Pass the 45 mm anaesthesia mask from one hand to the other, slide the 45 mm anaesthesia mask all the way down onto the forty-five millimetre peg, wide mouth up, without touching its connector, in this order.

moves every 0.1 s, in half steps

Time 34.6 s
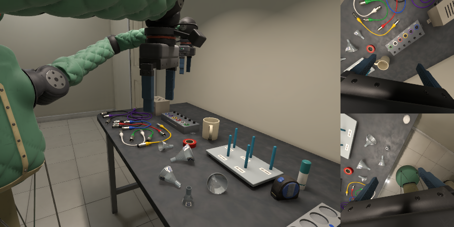C518 R496531363500600500465500406110e434492254 L522527512500600500535500594110e412493571

R496498498 L496496500500500500460
L494500490500500500460
L490508476500498502460
L487522454500492506464
L483538432500484512500
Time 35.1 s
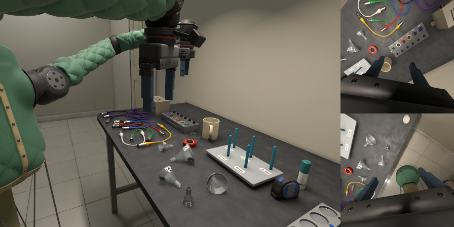C518 R496531363500600500465500406110e434492253 L520531505497600500531501595068e414493571

L479552420498478520500
L479558422498474524500e560484473
R498496500 L481558426498470526500e558470467
L481558428498468528500
L481562430498466530500
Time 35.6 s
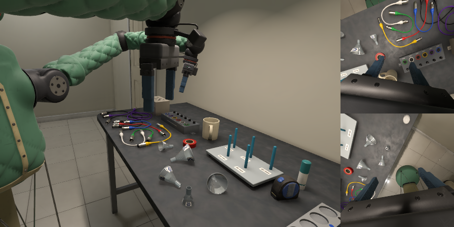C518 R497531363500600500465500406110e434491254 L516548484473596495503506600068e427488564

L481562432498466528500
L481564432496466528500
L481564434496468528500
L481566434496468528500
L479570434498468528500
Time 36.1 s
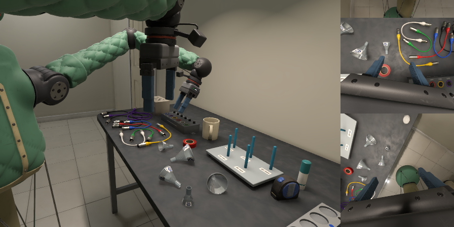C518 R497531363500600500465500406110e434491254 L511567466452586481471505596068e442484555

L477572436498470526500
L475576436498472522500
L473570444498480516500
L470560458498490508500
L474544472498494502500e530508480
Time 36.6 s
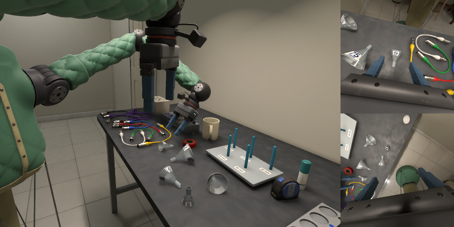C518 R497531363500600500465500406110e434491254 L505586452443577471454499589068e454486548

L480526484
L488510492
hold
L498498500
hold
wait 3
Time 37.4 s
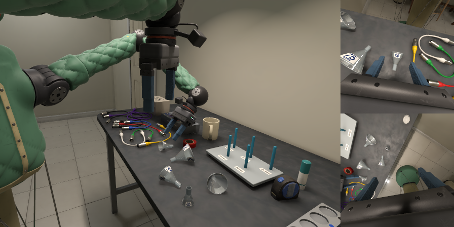C518 R497531363500600500465500406110e434491254 L503589450443577470454500589068e456487547

L494492500
hold
hold
hold
L492504496
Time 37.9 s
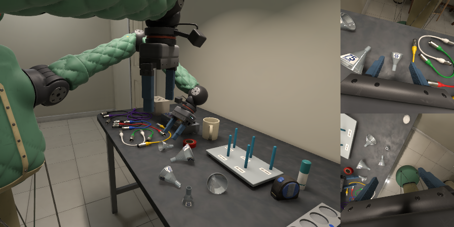C518 R497531363500600500465500406110e434491254 L503589450443577470454500589068e455487547

L484514492
L472530486
L466540482
L466540484
L470530486
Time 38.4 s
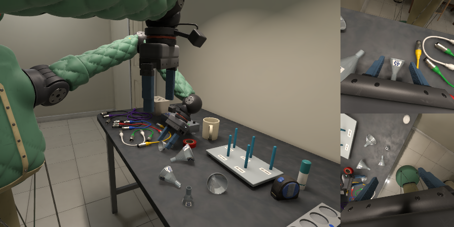C518 R497531363500600500465500406110e434491254 L496598446443577470454500589068e458489546

L478520490
L486512494
hold
hold
hold
R496498500500500500460 L498496500500498500470
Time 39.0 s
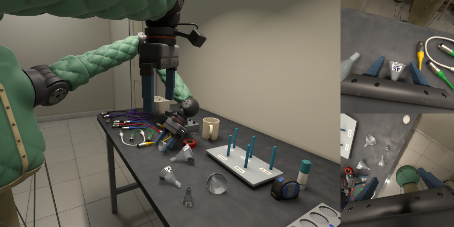C518 R497531363500600500465500406110e434491254 L493601445443577470454500589068e459490546

R496498500500500500460
R498498498500500500460
R498496498500500500460
R496496498500500500481
hold
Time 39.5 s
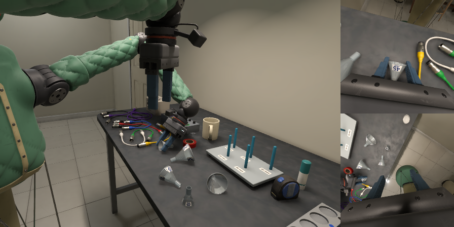C518 R496531363499600500465500406068e434491254 L493601445443577470453500588044e459490546

R502500504502500498500 L496488498
R512502514 L498472498
R526506530506498494500 L504444496
R541510548512494488500 L512412492498498500500e486472498
R551512559520492482500 L526396482494486502500
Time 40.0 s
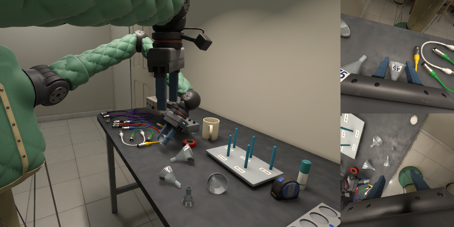C518 R503533369504600505467506406068e438494258 L495590444444577469452501588044e455487547

R553510559526492476500 L540402472488470504500e482522524
R549506555528490474500 L546422467482460508500e484560540
R547506555530488472500 L552436465478454508500e488584544
R545504553530488472500 L554450465478452508500e492582536
R543502548530490472500 L554458465478450508500e490564528
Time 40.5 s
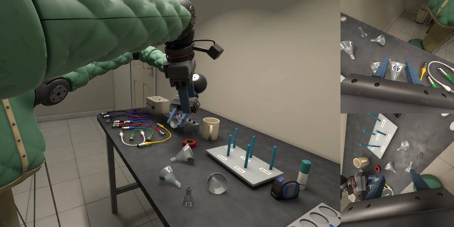C518 R517535385524592531481536409068e443507259 L509570436457567439424509564044e448501558

R541502546532490472500 L554462465478450506500e492566524
R539502546532488470500 L556464465478448506500e494556518
R539504548530488472500 L560468469478450506500e496540512
R541504550530488472500 L562468469478450506500e502538506
R543506554530490474500 L568466467478450506500e510530500
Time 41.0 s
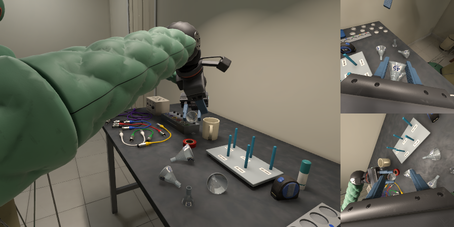C518 R529537399540571558503563422068e447525259 L526561426488550414403512521044e444515563

R543512556528492476500 L570462465478452506500e518516492
R541516554522494480500 L568458467482458506500e524504486
R533518546512496488500 L558460471488470504500e530494480
R524514536 L544462476492480502500e530492480
R514510524 L528472484494490500500
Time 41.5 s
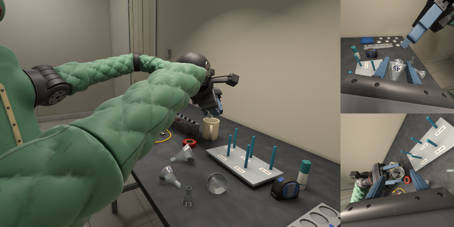C518 R540542413545555570515573433068e453537267 L543551418514537408401508488044e449516561

R504506510 L512482492
L502490496
R498496498
hold
hold
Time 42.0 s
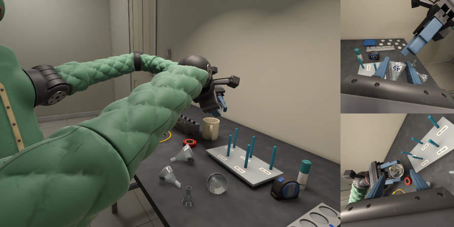C518 R541543414545555570515573433068e453538268 L545549417516536408401508486044e450515560

hold
hold
R494494498
hold
hold
hold
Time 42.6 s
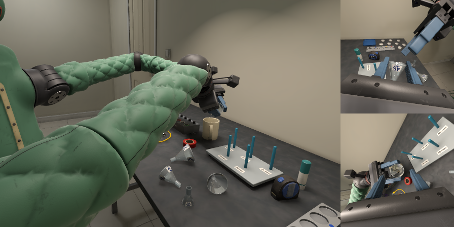C518 R541543414545555570515573433068e453538268 L545549417516536408401508486044e450515560

R500500504
R504504510
R510512518498502498500
R514516524496502498500
R514516526
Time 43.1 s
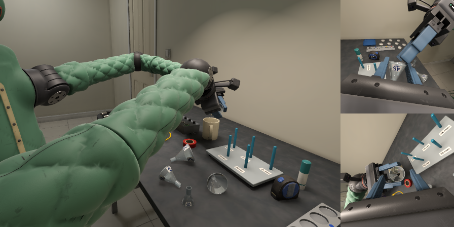C518 R544546419546556569515572432068e455538272 L545549417516536408401508486044e450515560

R512512520
R506508512
R502502506
R500498502
hold
hold
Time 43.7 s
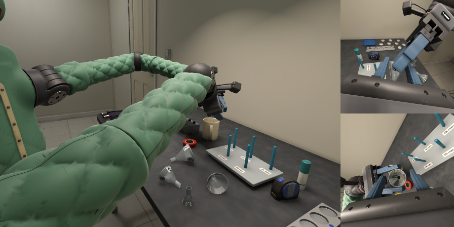C518 R546549421546556569515572432068e457539276 L545549417516536408401508486044e450515560

R496496500500500500470
hold
hold
hold
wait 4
L496496498500500500526
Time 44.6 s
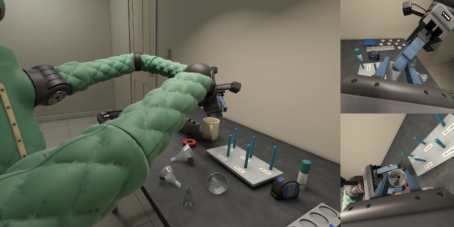C518 R546549421546556569515572432044e457539276 L545549417516536408401508486044e450515560

hold
hold
R498498498
L496494508
L494488522
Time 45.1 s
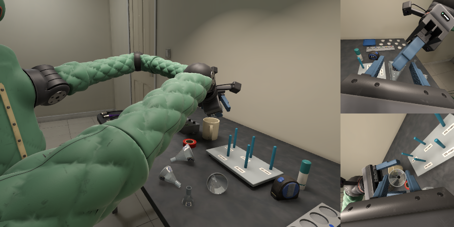C518 R546549421546556569515572432044e457539276 L545549418516536408401508486070e450516561

R500496496 L492482544
R506498490 L491480568
R522500482496500498500 L497484576
R540500474492498498500 L505494570
R558500469482496498500 L507502554502500500500
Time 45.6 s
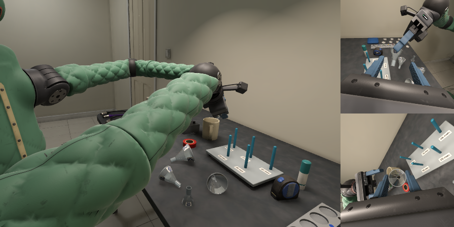C518 R551549418546557568516569430044e457539276 L545546435516536408401508486070e440526568

R574502465470494496500 L504500534
R578500469460492494500 L498496516
R576498473456490494500 L496496506
R574498475452490493500
R574502475452490493500 L496494500
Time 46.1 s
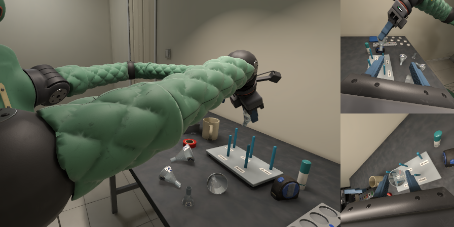C518 R573551410544576547526539412044e463525292 L546547440516536408401508486070e438530569

R574504475454492491500
R572510477454492491500
R566516481460492494500
R554524485472496496500
R536528488482498496500
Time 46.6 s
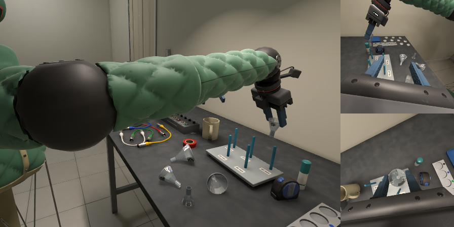C518 R593555405545587520535504406044e468517314 L546547440516536408401508486070e438529569

R516524494
R502514496
hold
R496498500
hold
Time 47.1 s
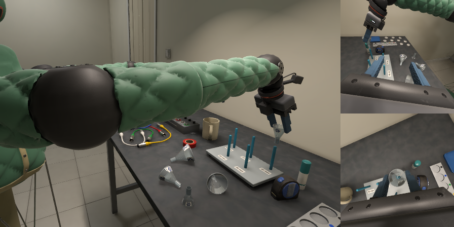C518 R595559404546587517535500406044e468518317 L546546440516537408401508486070e437530569

hold
R498498498
R496500498498500500500
R496506498
R496510498498500500500
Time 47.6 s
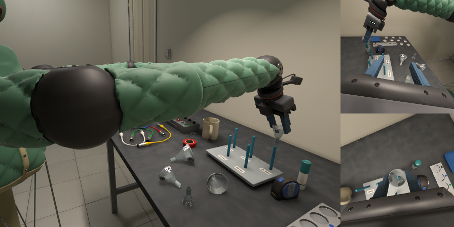C518 R595561404546587517535499406044e468519318 L546546440516537408401508486070e438529569

R496510498
R496510500
R496510498
R496512498
R498512498
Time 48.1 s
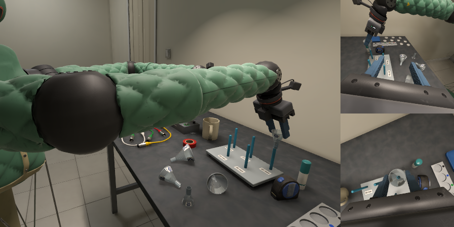C518 R595565404546587516535499406044e468521317 L546546440516536408401508486070e438529569

R498514500
R496524500
R496536498
R496542498
R496544500
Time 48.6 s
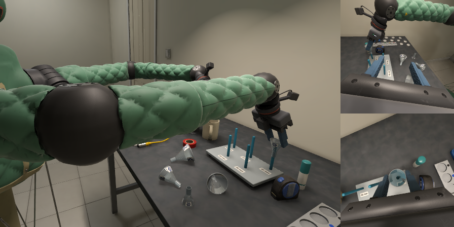C518 R595574404546587516535499406044e469525317 L546546440516536408401508486070e438529569

R496542500
R496538498
R496532498
R498520500
R498512500
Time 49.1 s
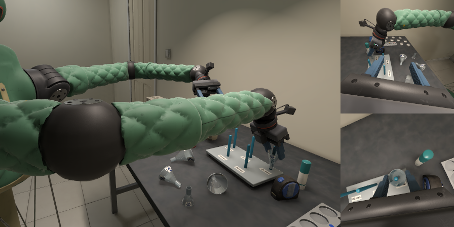C518 R595584404546587516535499406044e469531317 L546546440516537408401508486070e438529569

R496506498
R496502498
hold
hold
hold
R496500498500500500526
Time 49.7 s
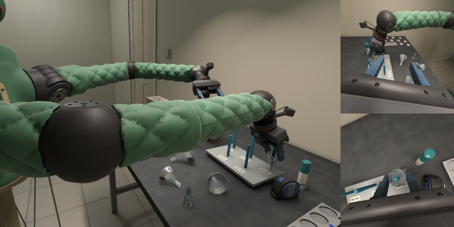C518 R595585404546587516535499406044e469531317 L546546440516536408401508486070e438529569

hold
hold
hold
hold
R496494500
